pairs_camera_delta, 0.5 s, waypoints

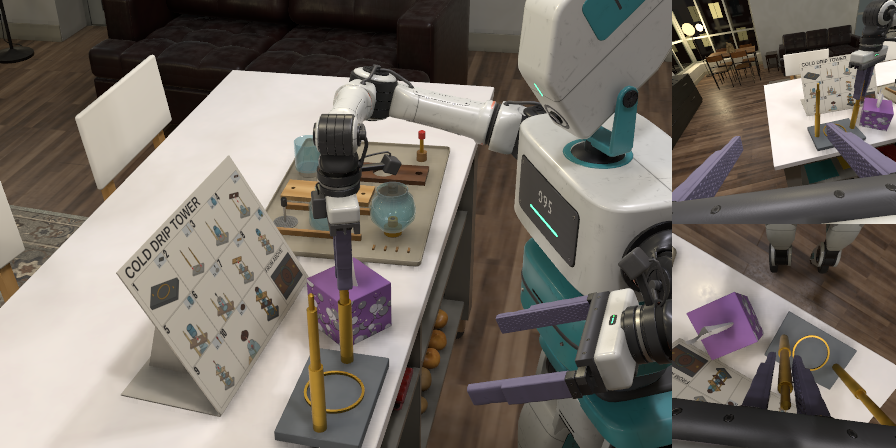R 13 86 1515, 4 86 51, 10 51 -86, 26. L 190 158 1093, -82 21 53, 37 -50 78, 128. Base. Camera 1055, -4 -86 -52

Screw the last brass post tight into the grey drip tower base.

R: position x=+1 y=+0 z=+0 rotation rx=-1.8 ry=-44.4 rz=-26.8 | L: position x=-1 y=+0 z=+0 rotation rx=+0.0 ry=-0.1 rz=+0.1
